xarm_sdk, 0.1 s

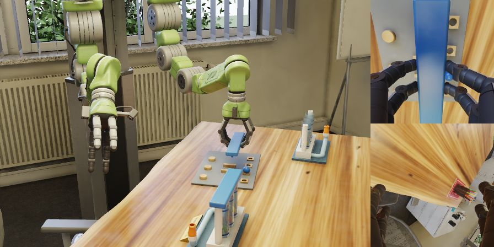R 555 -526 236, 50 -50 -71, 66 -30 68, 126, tips 18 -74 147, 18 74 147, -18 74 147, -18 -74 147. L 564 30 104, 0 0 -100, 90 44 0, 32, tips 19 22 145, 18 -26 146, -18 -25 146, -18 23 145. Base. Camera 1360 -1113 652, -63 70 -33, 75 66 -3
right.set_servo_cartesian([555.4, -525.9, 235.8, 135.9, 10.5, 55.6])
right.set_gripper_position(850)
right.move_thumb(18.5, -73.9, 146.7)
right.move_index(18.4, 73.7, 146.7)
right.move_middle(-18.4, 73.7, 146.7)
right.move_ring(-18.4, -73.7, 146.7)
left.set_servo_cartesian([563.8, 29.6, 104.1, 179.8, 0.1, 116.4])
left.set_gripper_position(218)
left.move_thumb(18.5, 22.3, 144.8)
left.move_index(18.4, -26.0, 145.8)
left.move_middle(-18.4, -25.4, 145.7)
left.move_ring(-18.4, 23.0, 144.9)
base.move(0.0, 0.0, 0.0)

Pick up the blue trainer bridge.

right.set_servo_cartesian([555.7, -525.4, 235.8, 135.9, 10.5, 55.6])
right.move_thumb(18.5, -73.8, 146.7)
right.move_index(18.4, 73.6, 146.7)
right.move_middle(-18.4, 73.6, 146.7)
right.move_ring(-18.4, -73.6, 146.7)
left.set_servo_cartesian([582.5, 79.2, 123.5, 179.8, 0.0, 115.5])
left.set_gripper_position(117)
left.move_thumb(18.4, -20.6, 116.8)
left.move_index(18.4, 33.6, 98.7)
left.move_middle(-18.4, 34.1, 98.5)
left.move_ring(-18.4, -33.1, 100.9)
